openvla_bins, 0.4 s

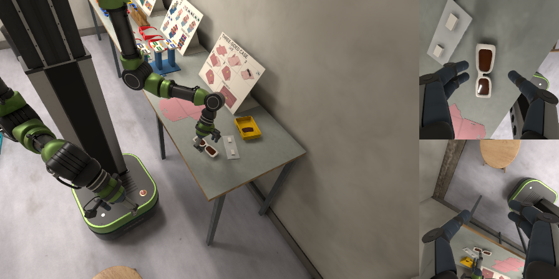R -273 213 751, 2 64 77, -95 -24 22, 67, tips 0 -43 145, 12 42 146, -12 41 146. L -9 23 1133, 9 61 78, -73 58 -37, 68, tips 0 43 144, 12 -43 144, -12 -43 145. Base. Camera 949, 8 -64 -76

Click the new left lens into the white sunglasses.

128 128 128 128 128 128 137 128 128 128 128 128 128 128 128 128 120 101 104 107 156 102 140 128 128 128 128 128 128 128 128 128 128 128 128
